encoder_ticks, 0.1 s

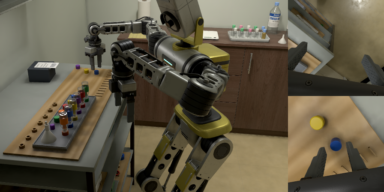R joints 90 109 -90 99 -90 89 50, 255 -578 922, 0 0 -100, -86 -51 0, 40. L joints 110 50 -87 116 111 -101 69, 362 179 1060, 0 0 -100, 0 100 0, 110. Torso joints 381. Base. Camera 687 1117 1607, -35 -82 -45, -92 38 1
3069,3283,1019,3175,1026,3063,2618,40,3305,2612,1063,3372,3307,901,2835,110,381,0,0,2048

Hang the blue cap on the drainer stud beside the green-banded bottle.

3059,3280,1001,3172,1024,3036,2618,40,3305,2612,1063,3372,3307,901,2835,110,380,0,0,2048
